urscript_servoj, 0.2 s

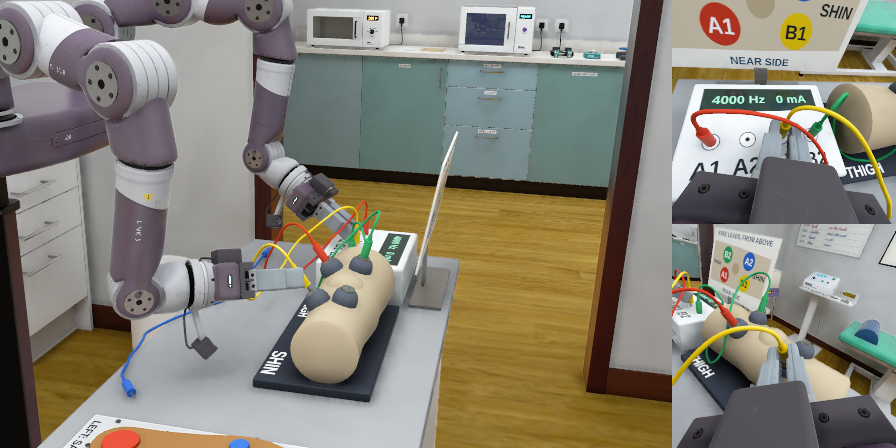R joints 19 85 6 99 -55 -91 -33, 523 -159 915, 81 59 -8, 56 -72 41, 11. L joints 4 70 10 108 -18 -65 -3, 549 162 885, 81 -22 -54, -26 -97 1, 11. Torso joints 806. Base. Camera 781 -1132 1323, -19 93 -31, 98 20 2
servoj([0.3397, 1.4790, 0.1134, 1.7348, -0.9644, -1.5945, -0.5764]) # right
rq_move(225) # right
servoj([0.0764, 1.2165, 0.1810, 1.8849, -0.3176, -1.1387, -0.0454]) # left
rq_move(224) # left
set_torso([0.806])
set_base([0.000, 0.000, 0.0000])

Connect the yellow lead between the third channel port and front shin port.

servoj([0.3331, 1.4917, 0.1073, 1.7149, -0.9532, -1.5801, -0.5631]) # right
rq_move(255) # right
servoj([0.0758, 1.2349, 0.1796, 1.8662, -0.3164, -1.1263, -0.0441]) # left
rq_move(254) # left
set_base([0.000, 0.000, 0.0001])
